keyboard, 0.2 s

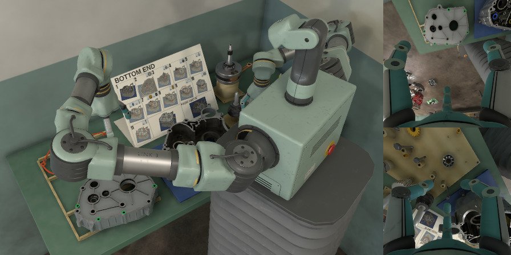R 261 1161 1261, 0 100 0, -65 0 -76, 62, tips 0 -39 147, 34 19 147, -34 20 147. L -241 894 893, 0 100 0, 65 0 76, 142, tips 0 82 147, 71 -41 147, -71 -41 147. Base. Camera 1295, 0 70 71, 100 0 0

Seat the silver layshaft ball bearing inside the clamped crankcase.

R> d12 f24 s4 x9 thumb 0 2 -1
